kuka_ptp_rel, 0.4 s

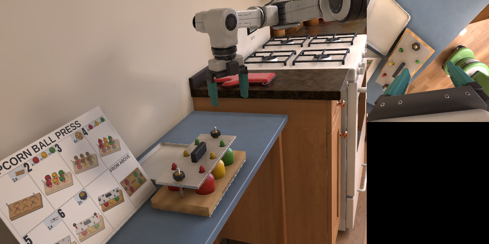R joints 62 79 -88 122 -98 97 106, 676 -8 224, 0 0 -100, -72 -70 0, 94. Torso joints 499. Base. Camera 388 1077 598, 36 -86 -36, -93 -33 -14

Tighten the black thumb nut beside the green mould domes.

END
